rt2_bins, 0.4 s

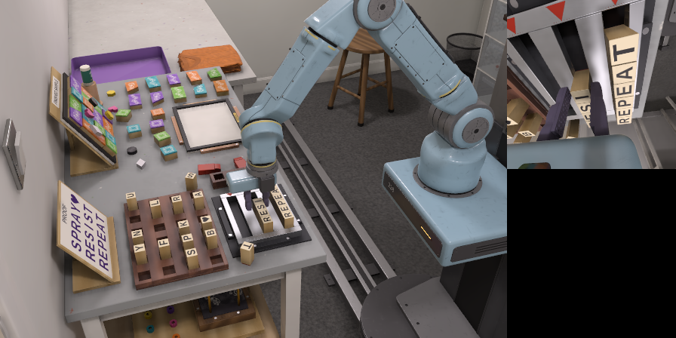R 548 26 30, 0 0 -100, -100 -3 0, 28. Base. Camera 779 939 794, -18 -79 -58, -97 25 -3

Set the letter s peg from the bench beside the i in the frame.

0 127 128 135 128 128 128 154 128 128 128
